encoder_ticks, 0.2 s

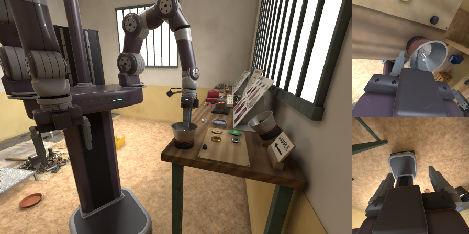R joints -10 15 26 127 0 11 7, 323 -141 105, 1 0 -100, 6 -100 0, 94. L joints 35 14 43 109 50 21 -49, 331 305 78, 16 -23 -96, 54 -79 28, 32. Torso joints 713. Base. Camera 808 -161 332, -73 61 -31, 64 77 0
1931,2221,2343,3491,2046,2175,2130,94,2451,2202,2541,3292,2621,2288,1486,32,713,0,0,2048

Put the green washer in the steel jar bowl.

1864,2232,2332,3458,2056,2176,2102,94,2475,2201,2470,3324,2538,2320,1552,32,713,0,0,2048
